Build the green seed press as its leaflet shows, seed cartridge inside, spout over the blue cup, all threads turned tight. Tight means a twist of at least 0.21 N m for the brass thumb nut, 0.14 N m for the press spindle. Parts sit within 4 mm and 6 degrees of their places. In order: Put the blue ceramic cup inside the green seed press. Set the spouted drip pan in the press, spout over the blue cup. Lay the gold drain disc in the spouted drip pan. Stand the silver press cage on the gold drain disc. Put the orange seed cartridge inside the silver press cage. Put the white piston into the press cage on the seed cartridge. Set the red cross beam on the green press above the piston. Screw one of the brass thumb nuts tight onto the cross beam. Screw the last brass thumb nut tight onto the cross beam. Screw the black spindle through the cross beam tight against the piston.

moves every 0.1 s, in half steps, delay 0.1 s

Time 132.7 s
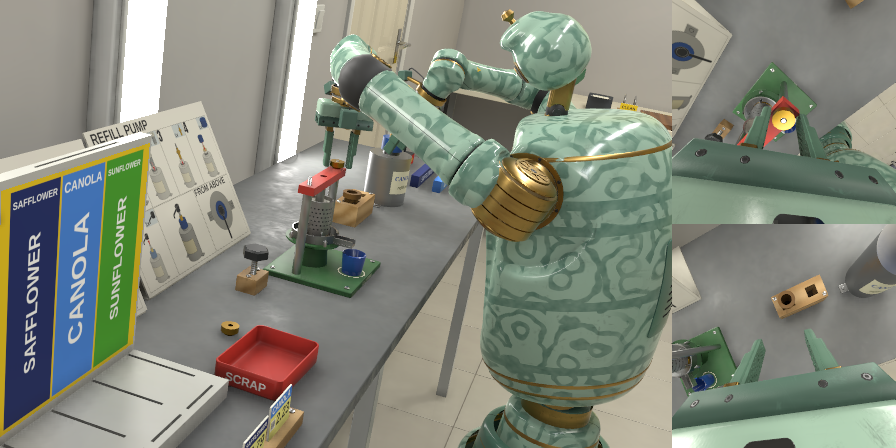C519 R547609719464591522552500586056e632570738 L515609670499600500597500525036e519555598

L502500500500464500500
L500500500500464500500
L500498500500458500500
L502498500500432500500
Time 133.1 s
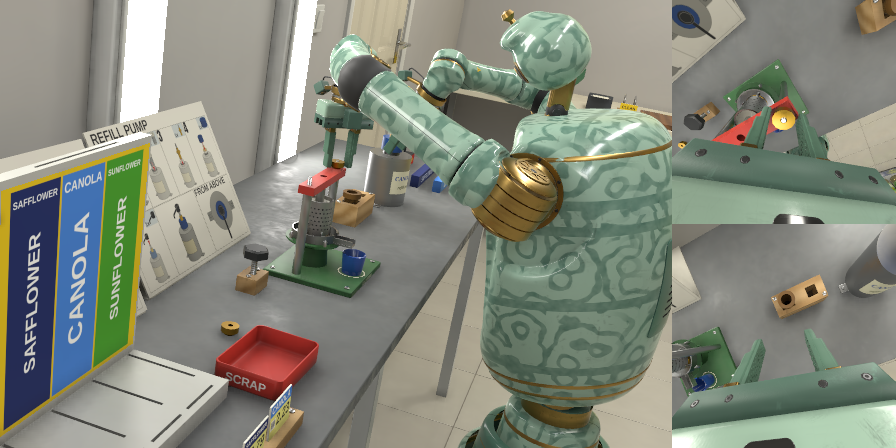C519 R547609719464591522552500586056e632570738 L515609671500600500586500551036e518555598

L502500500500404500500
L500500498499390502500e495512497
L500498498499388502500
L502498500500388500500
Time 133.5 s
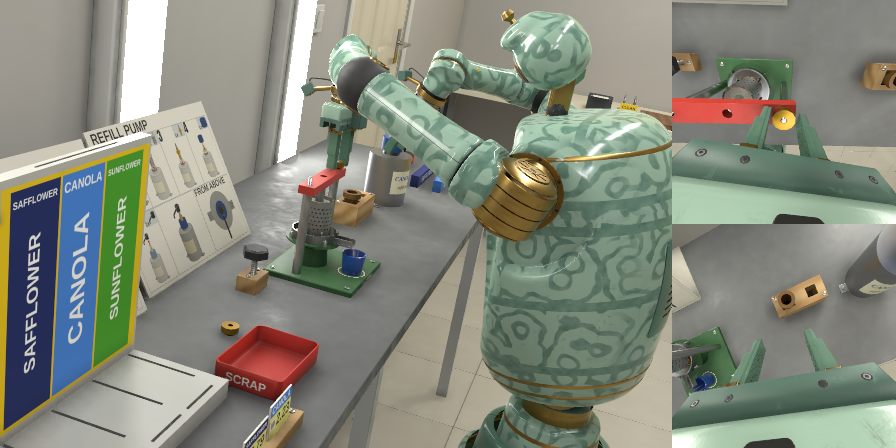C519 R547609719463591522552500586056e632570738 L515609671499600500532500595036e518557598

L502500500500390500500
L500498500500388500500
L500498500500394500500
L501498498500434500500
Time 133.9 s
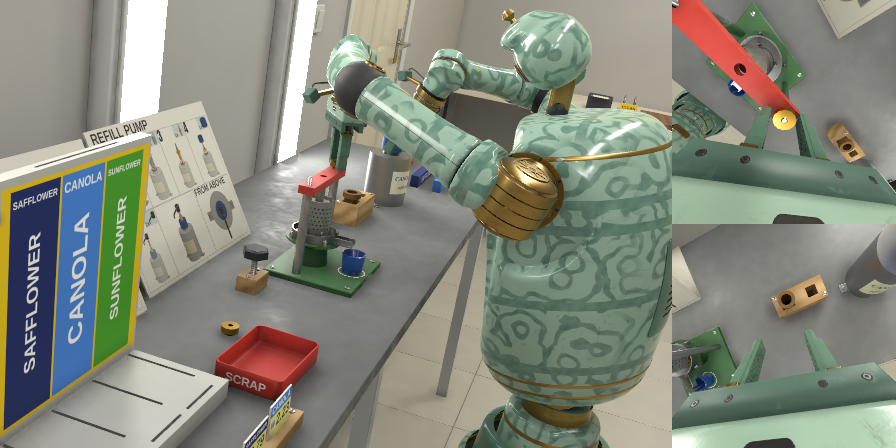C519 R547609719464591522552500586056e632570738 L515609671500600501452499587036e517558598

L501500498
hold
L502500500500500500500
L502498500
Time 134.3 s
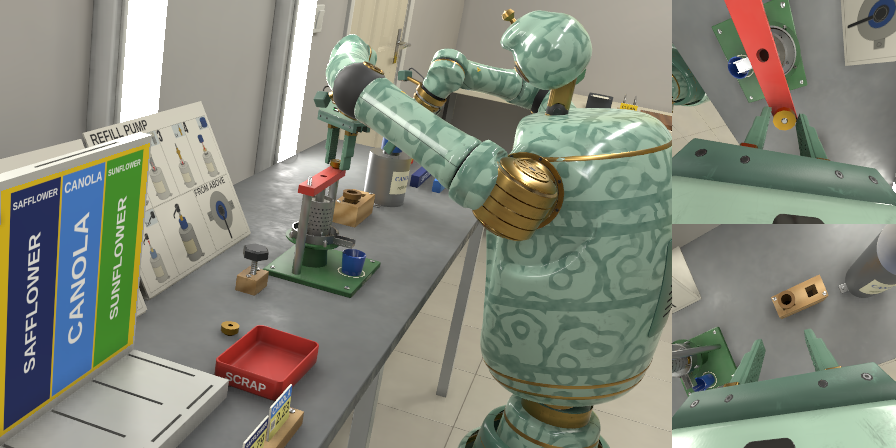C519 R547609719464591522552500586056e632570738 L515609671500600501435499576036e517558597

hold
L500498500500502500485
L500500500500506500500
L501500498500514500500
L501500498500530500500
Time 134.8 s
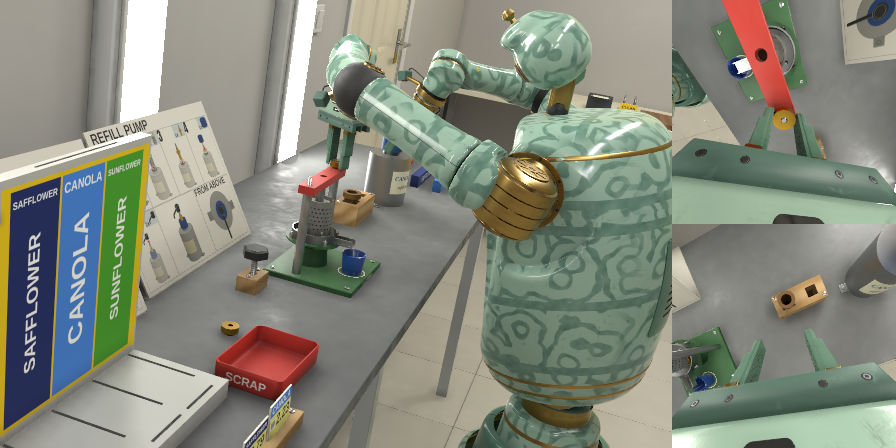C519 R547609719464591522552500586056e632570738 L515609671500600501439499579029e517558598

L501500498500542500500
L502500500500536500500
L502498500500524500490
L501498498500518500500
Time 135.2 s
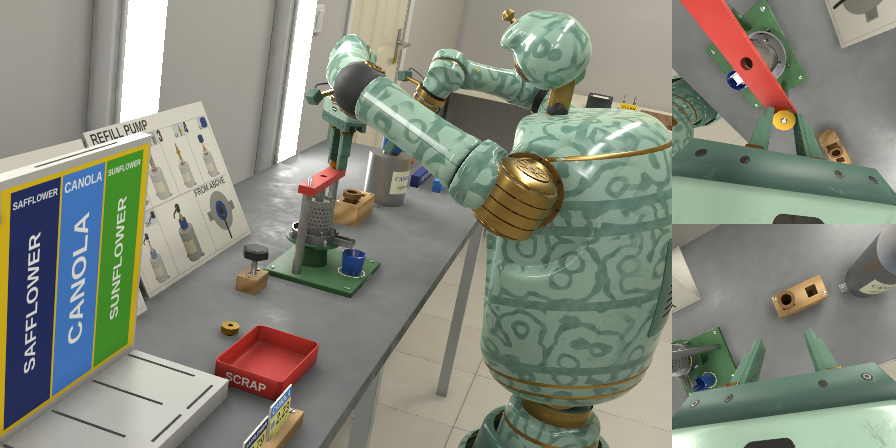C519 R547609719464591522552500586056e632570738 L515609671500600501460499592028e517558598

L501498498500518500500
L501498498500516500500
L502498500500520500500
L502498500500534500500
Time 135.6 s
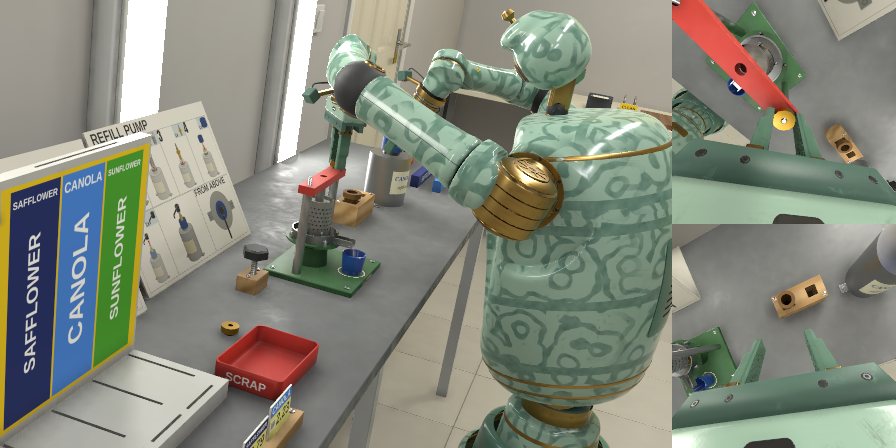C519 R547609719464591522552500586056e632570738 L515609671500600501472499596028e517558598

L502498500500494500500
hold
hold
hold
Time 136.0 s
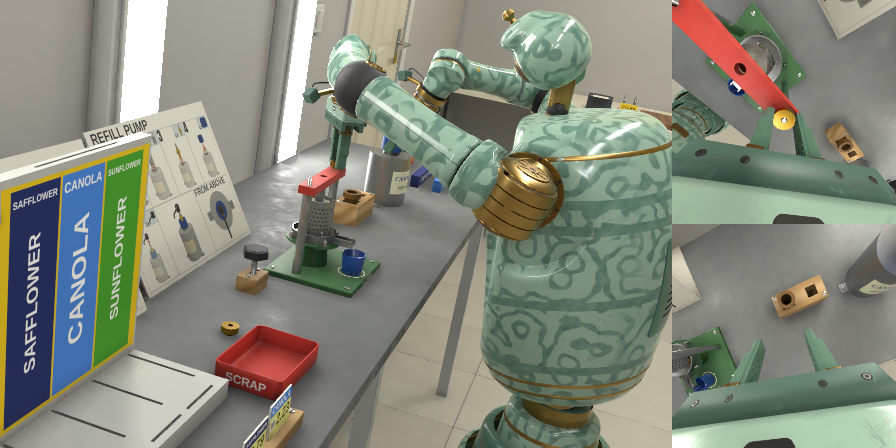C519 R547609719464591522552500586056e632570738 L515609671500600501470499595027e517558598

hold
L500498498500506500500
L500498498500510500500
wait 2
L501498498500512500500
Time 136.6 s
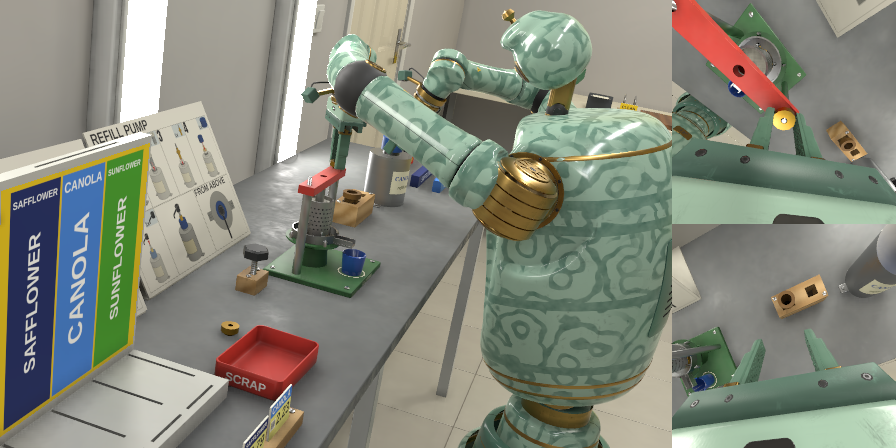C519 R547609720464591522552500586056e632570738 L515609671500600501473499596027e517558598

L501498498500518500500
L502498500500514500500
hold
hold
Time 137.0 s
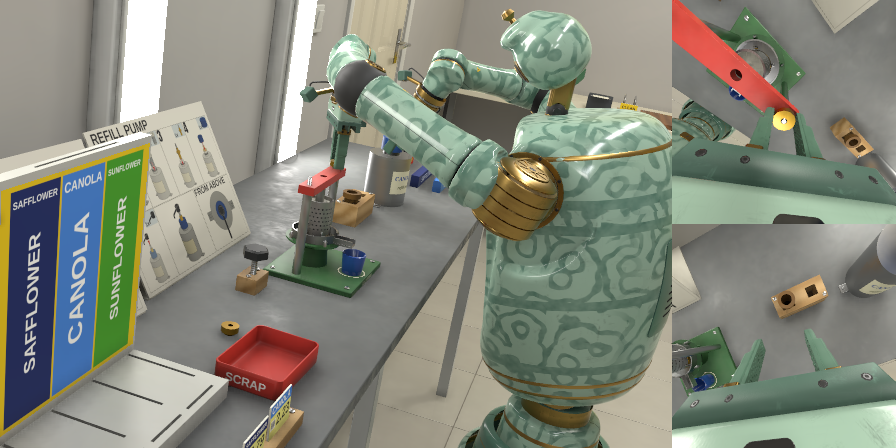C519 R547609719464591522552500586056e632570738 L515609671500600501480499598028e517557598

L501498498500510500500
L501498498500516500500
L501498498500512500500
hold
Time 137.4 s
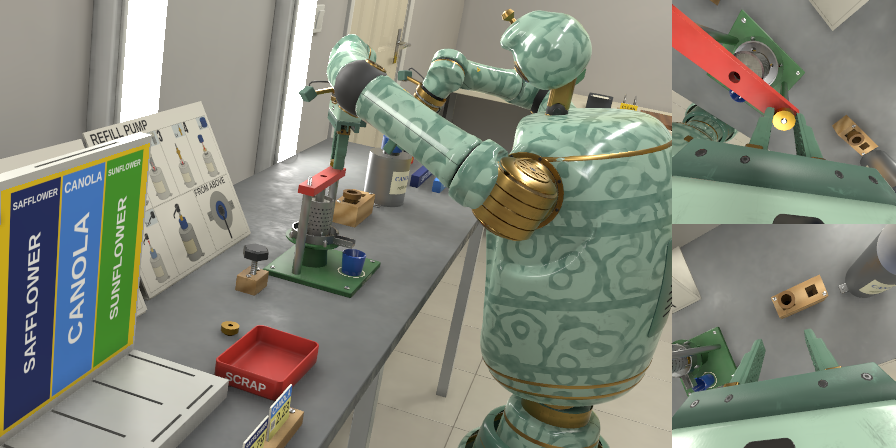C519 R547609720464591522552500586056e632570738 L515609671500600501486499599029e517557598

hold
L502498500500518500500
L502498500500532500500
L502498500500524500500
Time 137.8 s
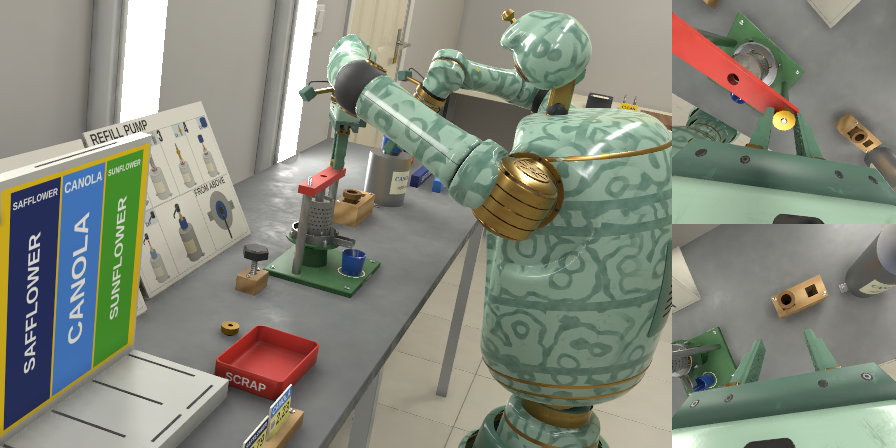C519 R547609719464591522552500586056e632570738 L515609671500600501495499600029e518557598

hold
hold
L501500498500508500500
L501500498500516500500
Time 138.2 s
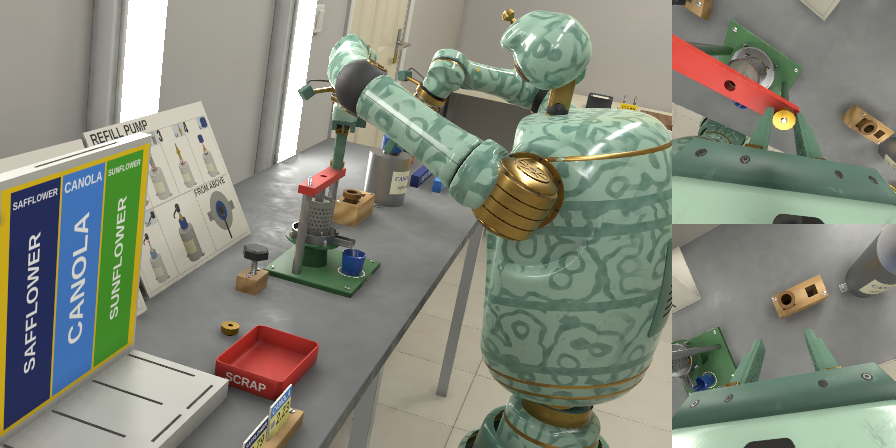C519 R547609719464591522552500586056e632570738 L515609671500600501502499600029e518557598

L500500498500530500500
L500500498500544500500
L502498500500552500500
L502498500500552500500
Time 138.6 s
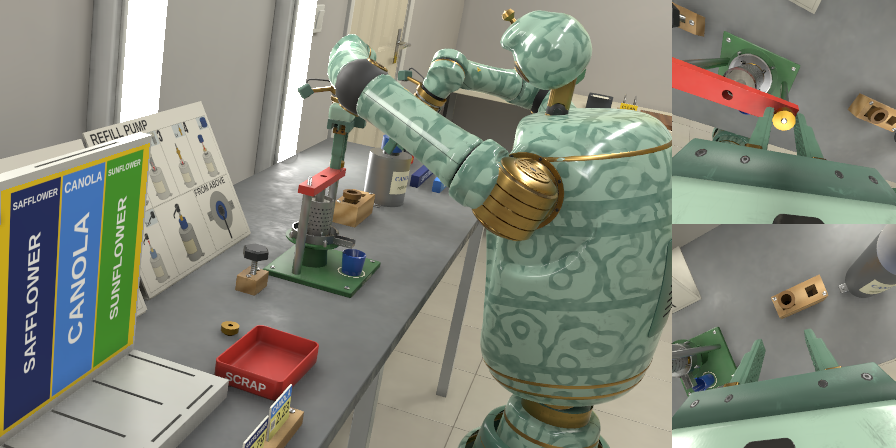C519 R547609719464591522552500586056e632570738 L515609671500600501527500596029e518557598

L502498500500550500500
L502498500500550500500
L502500500500554500500
L502500500502554500500
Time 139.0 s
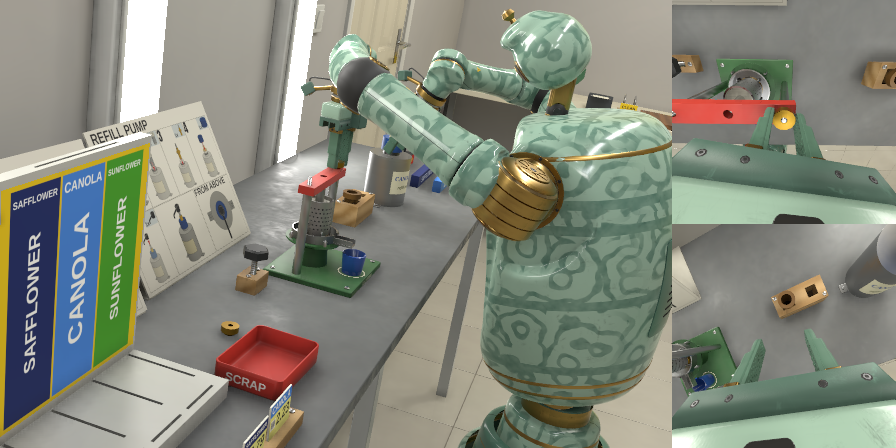C519 R547609719464591522552500586056e632570738 L515609671500600500560500580029e518556598

L502498500502554500500
L502498500500552500500
L502498500500552500500
L502498500500552500500
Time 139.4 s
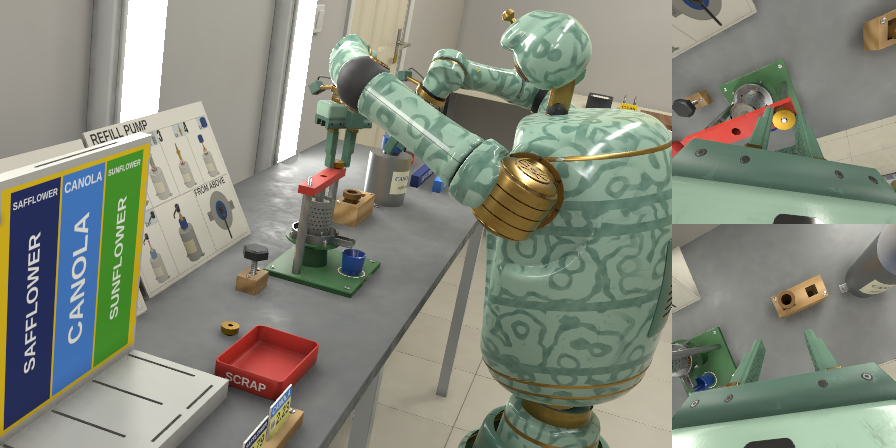C519 R547609719464591522552500586056e632570738 L515609670500600500586500551029e518555598

L502498500500552500500
L502498500500552500500
L502498500500552500500
L502500500500554500500
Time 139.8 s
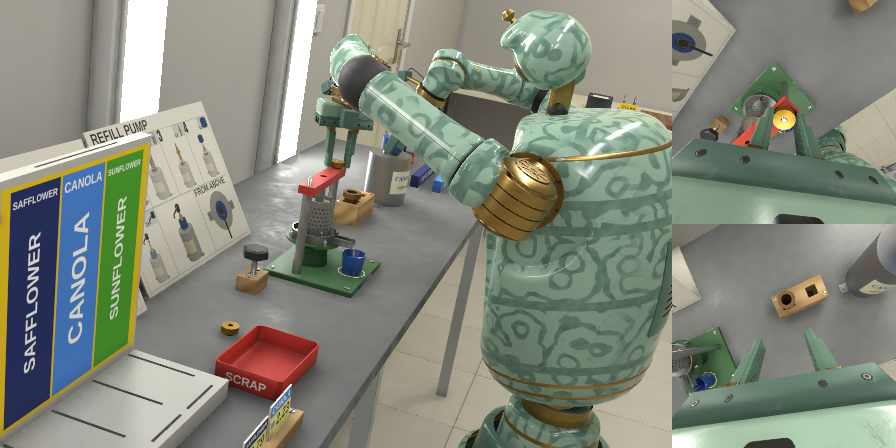C519 R547609719464591522552500586056e632570738 L515609670499600500599501515029e519555598

L502500500501554498500
L504500499500552498500
L504498499500552500500
L504498499500552500500
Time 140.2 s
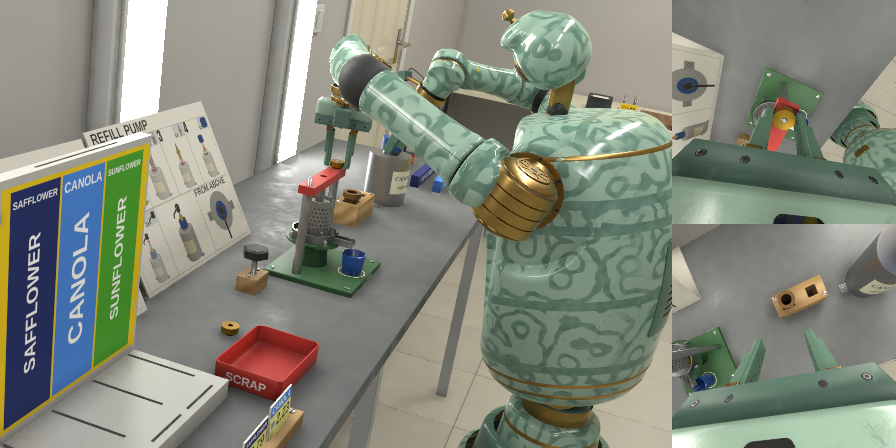C519 R547609719464591522552500586056e632570738 L515609670499600500597501476029e519554598

L504498499500552498500
L504498499500550498500
L504498499500550500500
L503498497500552500500
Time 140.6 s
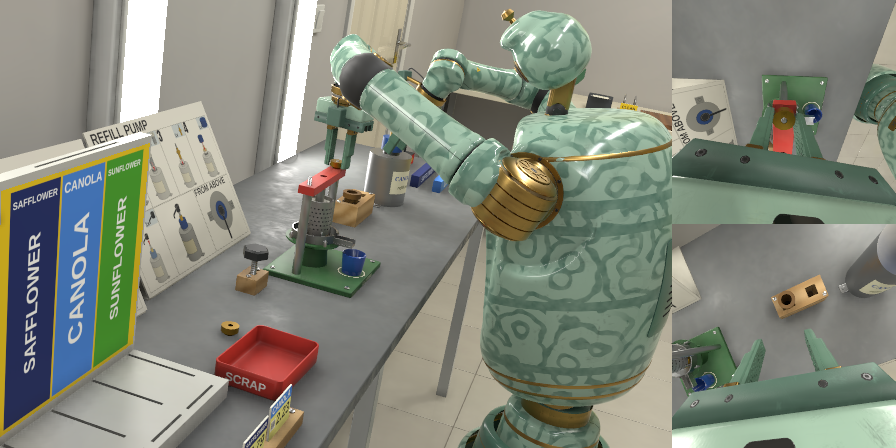C519 R547609720464591522552500586056e632570738 L515609671499600500582501442029e519554598

L503498497500554500500
L503500497500554498500
L503500497500554498500
L501498498500552498500
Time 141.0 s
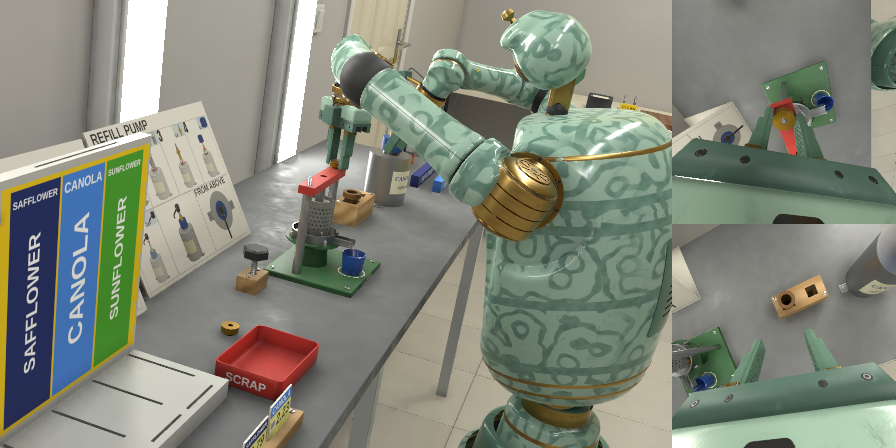C519 R547609720464591522552500586056e632570738 L515609671499600500553501415029e519554598

L501498496500550500500
L501498496500550500500
L501498498500550500500
L503498497500554500500
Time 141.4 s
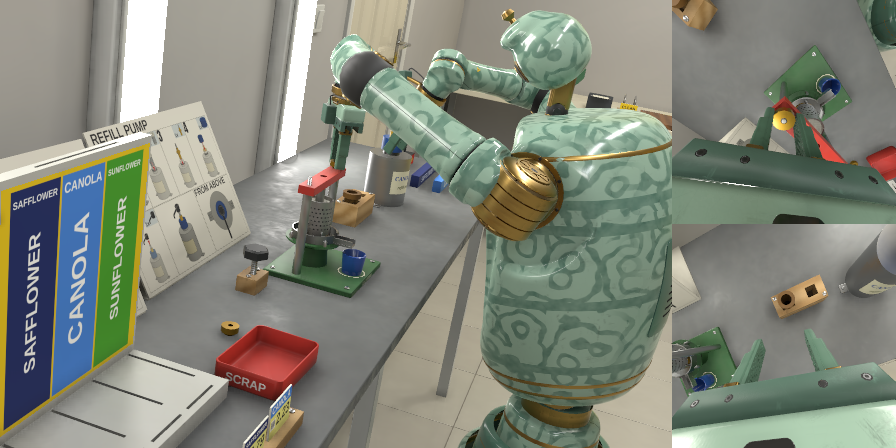C519 R547609720464591522552500586056e632570738 L515609671499600501519501402029e519554597

L503498497500554500500
L501498496500552500500
L499498496498552500500
L499498496498552500500
